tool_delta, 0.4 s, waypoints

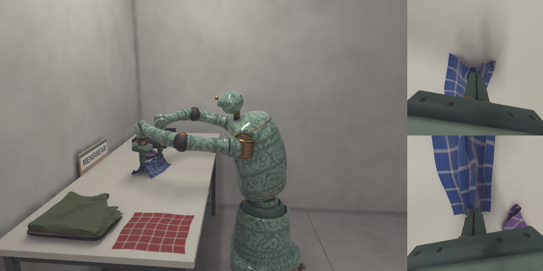R -275 585 1792, -6 100 1, -97 -6 24, 2. L -349 586 1615, -5 100 3, -90 -5 43, 2. Base. Camera 1436, 0 25 97, 100 0 0

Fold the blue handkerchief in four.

R499505465493500495499 L499497464494501490499 B500500500
